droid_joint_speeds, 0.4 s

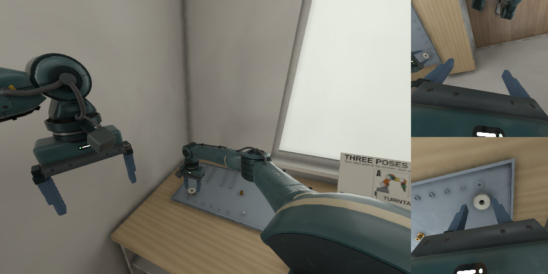R joints 71 44 -80 52 81 -79 72, 570 -408 46, 0 0 -100, 90 44 0, 54. L joints 110 2 -82 78 -71 102 -100, 412 -65 356, 0 0 -100, 0 100 0, 110. Torso joints 392. Base. Camera 97 -62 575, 68 -62 -40, -67 -74 0

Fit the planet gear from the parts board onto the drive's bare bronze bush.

[-0.01, -0.08, 0.01, -0.16, 0.01, 0.02, -0.08, 0.50, 0.00, 0.00, 0.00, 0.00, 0.00, 0.00, 0.00, 0.00, 0.000, 0.000, 0.000, 0.000]
